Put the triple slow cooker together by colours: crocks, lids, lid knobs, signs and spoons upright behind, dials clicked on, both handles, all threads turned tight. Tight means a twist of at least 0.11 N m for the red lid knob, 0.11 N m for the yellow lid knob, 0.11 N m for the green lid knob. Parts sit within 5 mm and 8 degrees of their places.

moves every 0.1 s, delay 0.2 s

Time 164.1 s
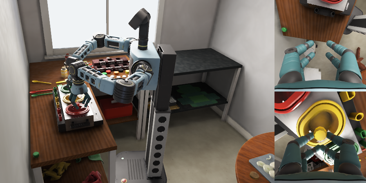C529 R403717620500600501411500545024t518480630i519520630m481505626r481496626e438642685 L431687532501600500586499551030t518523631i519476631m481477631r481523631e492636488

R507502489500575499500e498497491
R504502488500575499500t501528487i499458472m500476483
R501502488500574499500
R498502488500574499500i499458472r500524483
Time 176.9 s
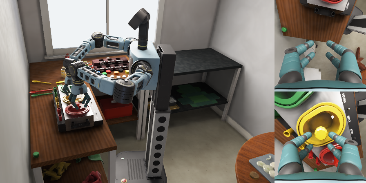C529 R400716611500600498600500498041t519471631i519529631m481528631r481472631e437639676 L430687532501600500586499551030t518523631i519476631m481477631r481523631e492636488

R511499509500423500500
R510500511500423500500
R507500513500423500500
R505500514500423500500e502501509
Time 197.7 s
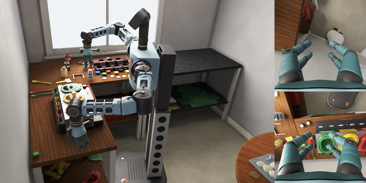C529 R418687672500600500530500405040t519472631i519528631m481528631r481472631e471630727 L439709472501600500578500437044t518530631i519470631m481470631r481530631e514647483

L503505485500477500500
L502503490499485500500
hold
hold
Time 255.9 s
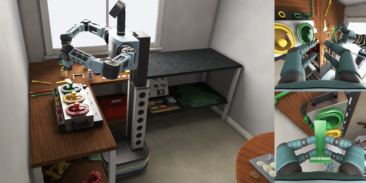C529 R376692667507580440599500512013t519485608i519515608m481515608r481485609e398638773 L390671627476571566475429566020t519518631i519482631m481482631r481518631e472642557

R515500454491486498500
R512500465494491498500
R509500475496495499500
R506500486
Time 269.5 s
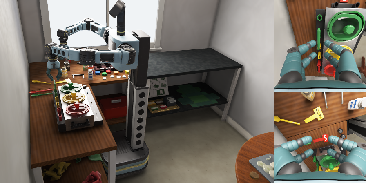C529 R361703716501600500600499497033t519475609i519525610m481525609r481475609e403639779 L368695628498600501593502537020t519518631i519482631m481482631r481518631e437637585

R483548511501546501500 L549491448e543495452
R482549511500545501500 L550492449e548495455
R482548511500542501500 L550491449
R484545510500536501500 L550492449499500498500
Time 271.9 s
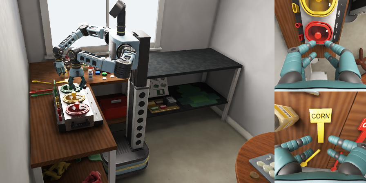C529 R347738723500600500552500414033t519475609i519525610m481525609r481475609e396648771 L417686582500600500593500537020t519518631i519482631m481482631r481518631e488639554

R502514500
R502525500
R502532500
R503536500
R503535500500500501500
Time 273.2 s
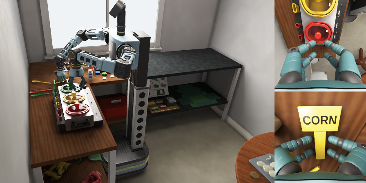C529 R348758723500600500552500414033t519475609i519525609m481525609r481475609e393657765 L417686582500600500593500537020t519518631i519482631m481482631r481518631e488639554

Rt500499501
hold
R501501501t500505500i500495500m500495500r500505500
R501498501
R501496501i500495500
Rt500505500i500495500m500495500r500505500
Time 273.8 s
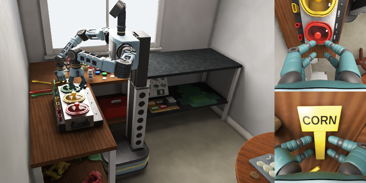C529 R348758723500600500552500414030t519477609i519523609m481523609r481477609e393657765 L417686582500600500593500537020t519518631i519482631m481482631r481518631e488639554

Rt500505500i500495500m500495500r500505500
Rt500505500i500495500m500495500r500505500
Rt500505500i500495500m500495500r500505500
Rt500499500i500501500m500500501r500505500
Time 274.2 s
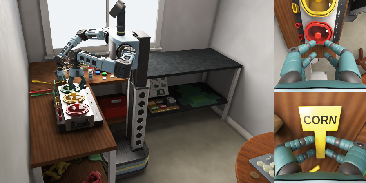C529 R348757723500600500552500414019t519482609i519518609m481518609r481482609e393656765 L416686582500600500593500537020t519518631i519482631m481482631r481518631e488639554

Rt500501499i500499499m500499499r500502499
Rt500502498i500496497m500496497r500503497
Rm500496497
R501500500
hold
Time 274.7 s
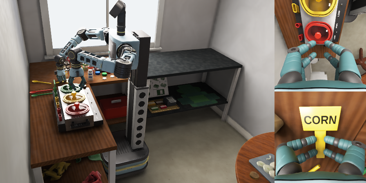C529 R348757723500600500552500414013t519485608i519515608m481515608r481485608e394656765 L417686582500600500593500537020t519518631i519482631m481482631r481518631e488639554

hold
R501492500
R501484500500499500500
R501471500500497500500e502484507
R501460500501493499500
R501448501502482497500
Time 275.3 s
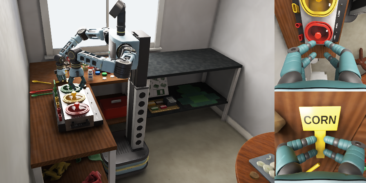C529 R348753723500600500553500415013t519485608i519515608m481515608r481485608e394654767 L416686582500600500593500537020t519518631i519482631m481482631r481518631e488639554

R500441500503470496500
R500438500505460495500
R500439499506455494500
R501443499508453495500
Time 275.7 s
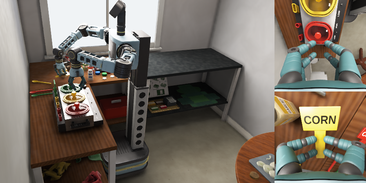C529 R348738723502600503569501428013t519485608i519515608m481515608r481485608e395649770 L417686582500600500593500537020t519518631i519482631m481482631r481518631e488639554

R501446498508452496500
R502450497509451497500
R503452495509451498500e499481496
R505455492509452499500e500480496
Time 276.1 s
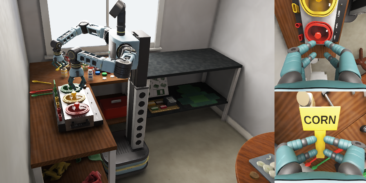C529 R348720723502599512596501472013t519485608i519515608m481515608r481485608e396642771 L416686582500600500593500537020t519518631i519482631m481482631r481518631e488639554

R506458489509452500500 L500499501500499500500
R508461485509452501500 L498497506501496498500
R510464482509452502500 L494493513502491496500e482493504
R512469478508452503500 L489489522504483492500e470487508
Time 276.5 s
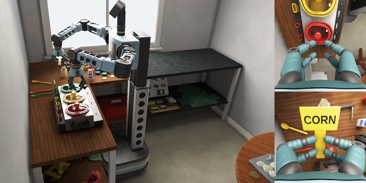C529 R349706720493598521597501526013t519485608i519515608m481515608r481485608e396636770 L416686582500600500593500538020t519518631i519482631m481482631r481518631e488639554

R513474474507453504500 L484486529506476489500
R514479471506453506500 L482484533509468486500
R515483469505453506500 L481483535511462485500
R516488468504452507500 L482483534514458485500
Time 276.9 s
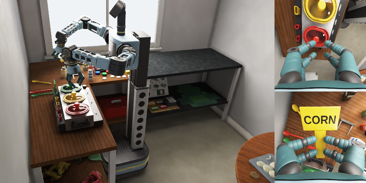C529 R353695712475595521565500576013t519485608i519515608m481515608r481485608e397632770 L411682590510599508580487558020t519518631i519482631m481482631r481518631e477635557

R517491467503452507500 L483483533517457486500
R517494466502452508500e504498504 L484484532519457488500
R517497465501452508500e505499506 L484484532520457491500
R517499465500452508500e506501509 L484484532521456493500
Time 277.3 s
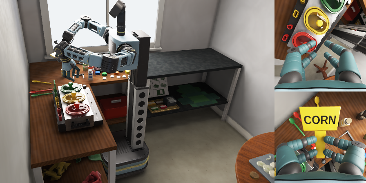C529 R358692701460591507517500599013t519485608i519515608m481515608r481485608e398631771 L405677601516593532542464583020t519518631i519482631m481482631r481518631e469634559

R517499465498452508500 L484484533522456496500
R517500465497452508500 L483483536523457498500
R517500465496452508500 L483483538522459501500e519504492
R516500464495452507500 L483488539518467502500
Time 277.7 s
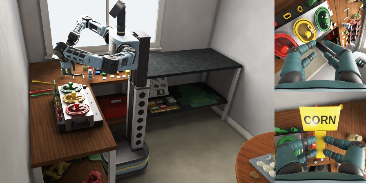C529 R363691689454587482464500593013t519485608i519515608m481515608r481485608e400632774 L398672612499582557499443582020t519518631i519482631m481482631r481518631e472636558

R516500463494452506500 L484494538513475503500
R516500462493452505500 L488502532508485502500
R515500460492452505500e496503497 L492506523
R516500458491452504500 L497506513
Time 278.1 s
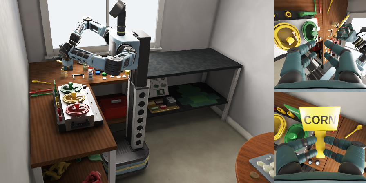C529 R370691677465583456421500561013t519485608i519515608m481515608r481485608e401634776 L392669624478572566476431568020t519518631i519482631m481482631r481518631e474636557

R516499455490453503500
R517499452490454501500 L501501502
R518499450490456500500m500498500r500502499
R517499451491460499500
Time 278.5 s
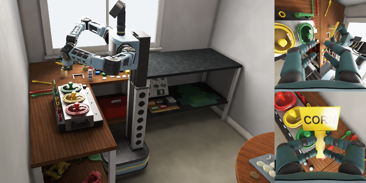C529 R375692665488578439402500519013t519485608i519515608m481515608r481485608e399635773 L390670627476571566475430566020t519518631i519482631m481482631r481518631e473637557

R516499455492466499500
R514499464494475499500
R511499474496484499500
R507499485497491499500
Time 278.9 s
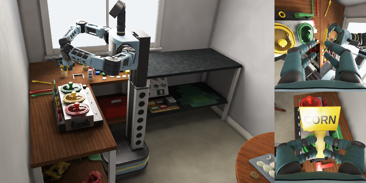C529 R382692648519572434404500472013t519485608i519515608m481515609r481485608e390640759 L390671627476571566475429566020t519518631i519482631m481482631r481518631e473637557

hold
hold
hold
hold
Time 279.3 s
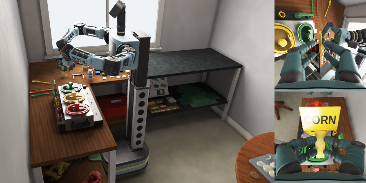C529 R384691645525571434406501465013t519485608i519515608m481515609r481485608e388642755 L390670627476571566475429566020t519518631i519482631m481482631r481518631e473637557

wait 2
L500504506499500500500
L498510511
L496515516
R501499501 L495518518499500500500
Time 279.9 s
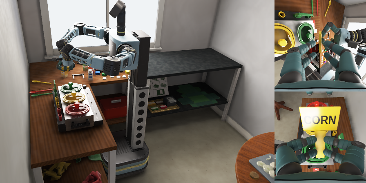C529 R384691644525570434406501465013t519485608i519515608m481515609r481485608e388642755 L390671627476571566475430566020t519518631i519482631m481482631r481518631e473637557

Rm500497498 L495517517
L497514515
L499509509
L500504505
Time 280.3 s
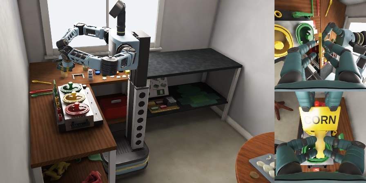C529 R384691645525570434406501465013t519485608i519515608m481515609r481485608e388642755 L388677633476572565475430567020t519518631i519482631m481482631r481518631e468638559

hold
hold
hold
Lt500496500i500505500m500504500r500495500
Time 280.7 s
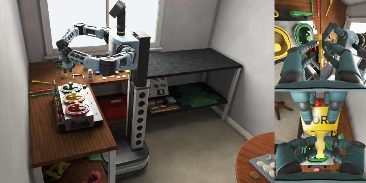C529 R384691645525570434406501465013t519485608i519515608m481515609r481485608e388642755 L388678634476572565475430567020t519518631i519482631m481482631r481518631e467638560

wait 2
Lt500496500i500505500m500504500r500495500
Lt500496500i500505500m500504500r500495500
Lm500504500
Lt500496500i500505500m500504500r500495500
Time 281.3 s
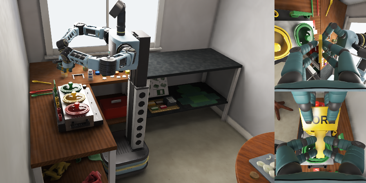C529 R384691645525570434406501465013t519485608i519515608m481515609r481485608e388642755 L388678634476572565475430567011t519513631i519487631m481486631r481513631e467638560

Lt500501500i500500499m500504500r500501500
Lt500496499i500507497m500506498r500493497
Lt500487493i500522488m500520489r500478488
Lt500478488i500533479m500531480r500466478
Lt500476485i500535475m500534476r500464474
Lt500477487r500465475
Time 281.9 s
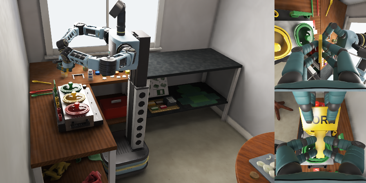C529 R384691644525570434406501465013t519485609i519515608m481515609r481485609e388642755 L388678634476572565475430567001t519509630i519491630m481491630r481509631e467638560

Lt500478487i500534476
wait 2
Rt500501499i500499499m500499499r500501499
Rt500500501i500500501m500501500r500500499
Rt500498500i500502500m500502500r500498500
Rt500495500i500505500m500505500r500495500
Rt500490500i500509500m500509500r500490501
Ri500509501m500508501
Rm500506501r500494501
hold
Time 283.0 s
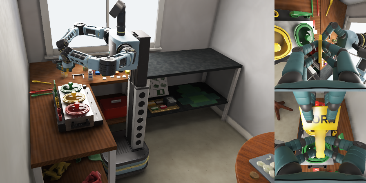C529 R384691645525570434406501465022t519481609i519519608m481519609r481481609e388642755 L388678634476572565475430567001t519509630i519491630m481491630r481508630e467638560

hold
Rm500501500
R500497503
R499492507
R497486514
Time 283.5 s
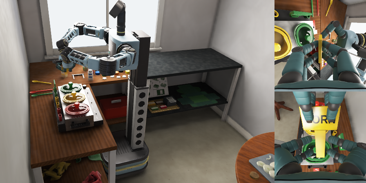C529 R384691645525570434406501465033t519475609i519525609m481525609r481475609e388642755 L388678634476572565475430567001t519509630i519491630m481491630r481508630e467638560

R495479520e507491514
R495478521e508491516
R496480519
R497486513
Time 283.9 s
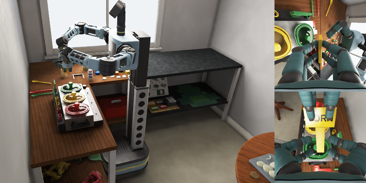C529 R382686650525570434406501465033t519475609i519525609m481525609r481475609e390640760 L388678634476572565475430567001t519509630i519491630m481491630r481508630e467638560

hold
hold
hold
hold
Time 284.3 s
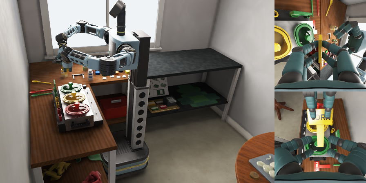C529 R381682653525570434406501465033t519475609i519525609m481525609r481475609e391639762 L388678634476572565475431567001t519509630i519491630m481491630r481508630e467638560

hold
R500500507502500501500 L499500495498505500500
R499500515503500501500 L497502489495510499500
R497501526507500502500 L493503482491517498500
R495501536510500504500 L491504479488524498500
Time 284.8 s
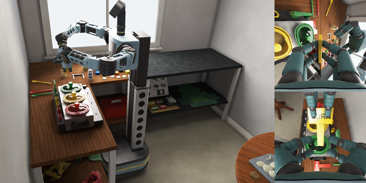C529 R381682654525571434406501465033t519475609i519525609m481525609r481475609e391639762 L387679634478573565476431569001t519509630i519491630m481491630r481508630e467638560

R493502547516500505500 L490505476484531499500e466493523
R492502556520500507500 L490505474482537500500e462490529
R491502562525500508500 L490505474480540503500
R491502565528500509500 L490505474479542505500
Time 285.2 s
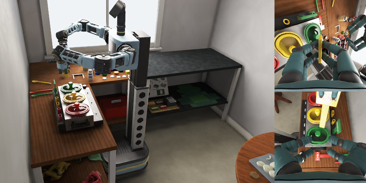C529 R378683665521579443406500465033t519475609i519525609m481525609r481475609e394638767 L385680626496581558495442581001t519509630i519491630m481491630r481508630e459638563

R491502566530500509500e510487509 L491504475479542507500
R491502565530500509500e510488509 L492505475480542509500
R491502562528500508500e509491508 L492505475481542512500
R491502557524500508500e510495510 L492505474482543514500
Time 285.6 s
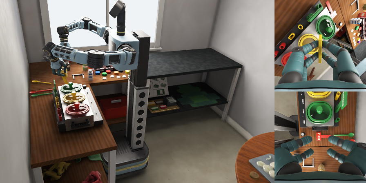C529 R373685689511595472406500465033t519475609i519525609m481525609r481475609e400634774 L382683616515593533542464583001t519509630i519491630m481491630r481508630e447634574

R493502550520500506500 L491505472484542516500
R494502543515499505500 L491507470486541516500
R496501533511500503500 L492511469489534515500
R497500524508500502500 L493515472493527512500t500479488m500534475
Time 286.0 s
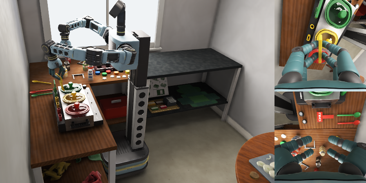C529 R369686707502600494406500465033t519475609i519525609m481525609r481475609e403633778 L379685607510599508580487559001t519509630i519491630m481491630r481508630e446632575

R499500514 L495517479496517508500
L497516488
L500511495
L501506498
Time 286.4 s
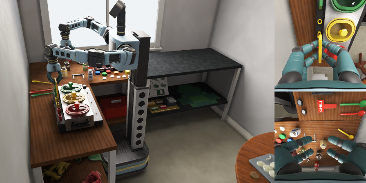C529 R368686713500600500406500465033t519475609i519525609m481525609r481475609e405634780 L377690599500600500592500538001t519509630i519491630m481491630r481508630e449633572

hold
hold
hold
L501505500
L501512500
